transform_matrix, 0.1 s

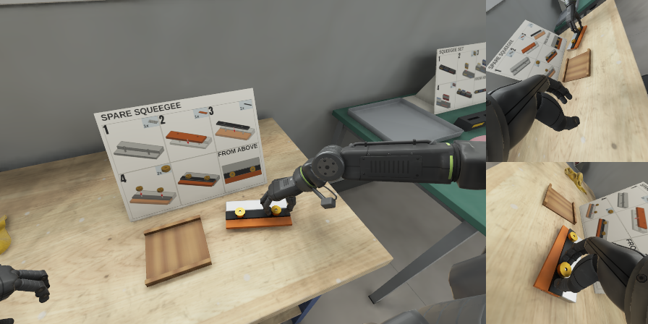R 423 -238 919, 1 0 -100, 42 91 0, 34, tips 12 16 105, 20 63 105, 5 63 106, -8 33 55, -18 33 50. L 342 270 1011, 0 0 -100, -57 82 0, 34, tips 12 -16 104, 20 -62 105, 5 -62 105, -8 -34 56, -18 -33 50. Base. Head -20 43. Camera 130 -28 1423, 69 -25 -68, -34 -94 0
right matrix: -0.907 0.421 0.005 0.423 0.421 0.907 -0.001 -0.238 -0.005 0.002 -1.000 0.919; gripper: 0.034; thumb: 0.012 0.016 0.105; index: 0.020 0.063 0.105; middle: 0.005 0.063 0.106; ring: -0.008 0.033 0.055; little: -0.018 0.033 0.050
left matrix: -0.820 -0.573 0.001 0.342 -0.573 0.820 0.001 0.270 -0.001 0.000 -1.000 1.011; gripper: 0.034; thumb: 0.012 -0.016 0.104; index: 0.020 -0.062 0.105; middle: 0.005 -0.062 0.105; ring: -0.008 -0.034 0.056; little: -0.018 -0.033 0.050
base: 0.000 0.000 0.000
head: -0.352 0.750

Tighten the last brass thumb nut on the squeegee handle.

right matrix: -0.907 0.422 0.005 0.426 0.422 0.907 -0.001 -0.238 -0.004 0.001 -1.000 0.919; gripper: 0.023; thumb: 0.012 0.021 0.105; index: 0.019 0.058 0.105; middle: 0.005 0.059 0.106; ring: -0.008 0.034 0.054
left matrix: -0.820 -0.573 0.002 0.342 -0.573 0.820 0.001 0.270 -0.002 0.000 -1.000 1.011; thumb: 0.013 -0.016 0.104; ring: -0.008 -0.034 0.055; little: -0.018 -0.033 0.049
